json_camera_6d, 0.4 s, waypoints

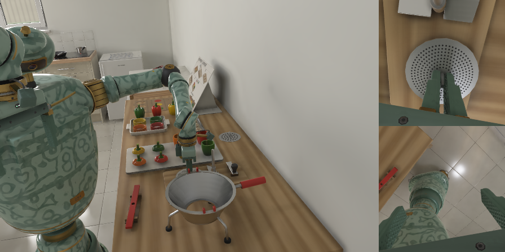R -324 56 586, 6 91 40, -45 39 -81, 110. L 1 170 1082, 6 91 40, 6 40 -91, 7. Base. Camera 1521, -6 -91 -40
{"right": {"position": [-0.324, 0.056, 0.586], "rotation": [0.893, 0.133, -0.430, -0.447, 0.385, -0.808], "gripper": 0.110}, "left": {"position": [0.001, 0.170, 1.082], "rotation": [0.996, -0.078, 0.033, 0.062, 0.401, -0.914], "gripper": 0.007}, "base": [0.000, 0.000, 0.000]}

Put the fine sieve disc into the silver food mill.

{"right": {"position": [-0.325, 0.056, 0.586], "rotation": [0.893, 0.132, -0.431, -0.447, 0.385, -0.808], "gripper": 0.110}, "left": {"position": [-0.001, 0.096, 1.026], "rotation": [0.996, -0.078, 0.034, 0.062, 0.403, -0.913], "gripper": 0.000}, "base": [0.000, 0.000, -0.001]}
